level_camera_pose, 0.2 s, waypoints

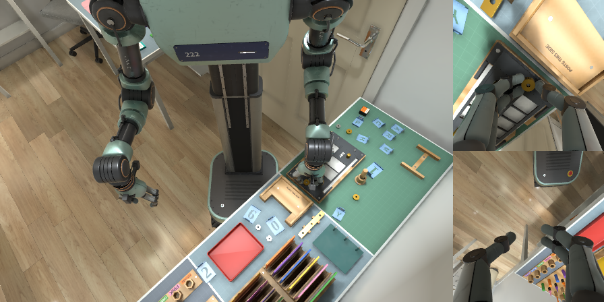R -354 867 323, 0 100 0, 100 0 -5, 41, tips 0 -30 145, 12 28 147, -12 28 147. L 202 1026 436, 0 100 0, -99 0 16, 17, tips 0 19 146, 12 -15 147, -12 -15 146. Base. Camera 1069, -8 87 49, 100 10 0
R412717331500600500600500495041t500500500i500500500m500500500 L550756359500600500401500516017t500500500i500500500m500500500 B500500500

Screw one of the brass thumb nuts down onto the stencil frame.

L551757359500600500417500556000t500484494i500508496m500507497
